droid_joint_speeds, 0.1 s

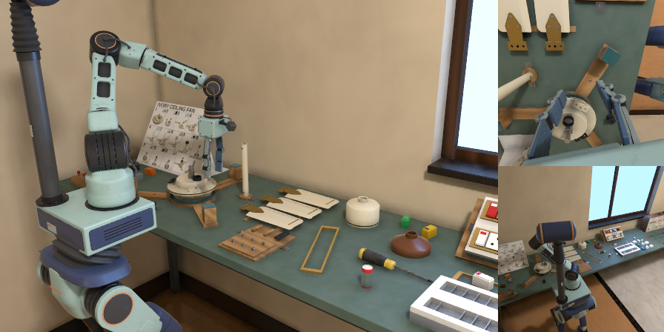R joints -60 46 -84 119 53 70 26, 420 -2 159, -3 6 -100, -96 -27 1, 64. Torso joints 320. Base. Camera -651 -1167 689, 69 65 -31, 67 -74 -3

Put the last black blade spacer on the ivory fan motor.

[0.80, 0.05, 0.22, -0.04, 0.05, -0.10, -0.46, 0.53, -0.002, 0.000, 0.000, 0.00]
